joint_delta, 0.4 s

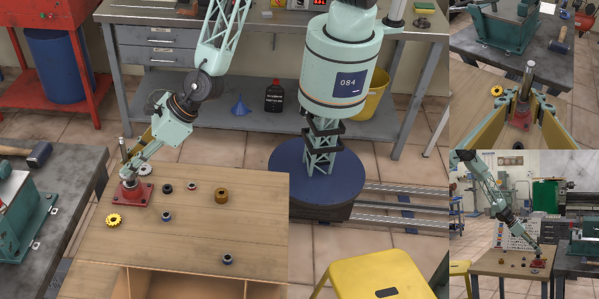R joints 51 51 100 -102 27 -44, 524 -848 135, -2 -67 -74, -100 4 0, 26. Torso joints 179. Base. Camera 1429 -724 994, -73 13 -68, 17 99 0

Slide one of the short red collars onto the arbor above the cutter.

R500503500495500505517 B500500500
